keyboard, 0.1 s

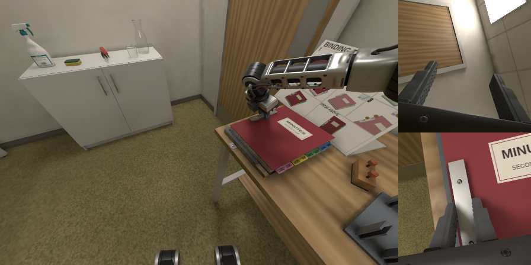R 265 350 460, 48 84 24, 44 1 -90, 21. L -401 24 208, 39 -63 68, -21 -78 -60, 70. Base. Camera 413, 0 71 71, 100 0 0

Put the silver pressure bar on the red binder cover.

R> r2 x21
